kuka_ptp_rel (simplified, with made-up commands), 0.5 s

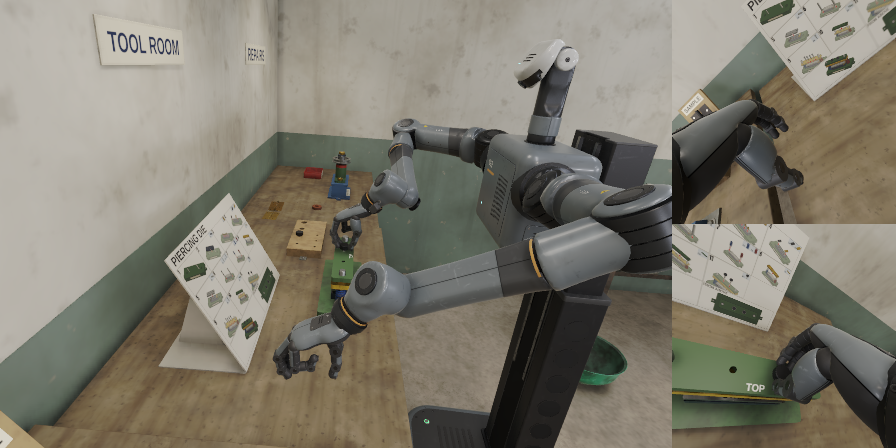R joints 78 56 -94 132 40 -86 122, 496 -65 143, 2 4 -100, 94 -35 1, 20, tips 16 29 123, 25 65 124, 6 64 124, -14 43 56. L joints 29 105 -61 120 47 -28 62, 519 420 114, 0 1 -100, -100 -4 0, 65, tips 17 -6 123, 27 -87 125, 6 -87 125, -13 -40 66. Torso joints 686. Base. Camera 451 976 633, 7 -92 -38, -99 -10 6

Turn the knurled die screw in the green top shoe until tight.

R: PTP_REL {A1 -0.68, A2 -10.86, A3 6.51, A4 -10.10, A5 17.81, A6 -17.97, A7 26.55}
R: GRIP(4.7)
R: SET_thumb({thumb_x 1.1, thumb_y 4.2, thumb_z -0.3})
R: SET_index({index_x -1.0, index_y -1.8, index_z -0.1})
R: SET_middle({middle_x 0.0, middle_y -1.4, middle_z -0.1})
L: PTP_REL {A1 -0.20, A2 -0.22, A3 -0.04, A4 -0.01, A5 -0.75, A6 -0.05, A7 0.54}
SET_torso({t1 2.4})
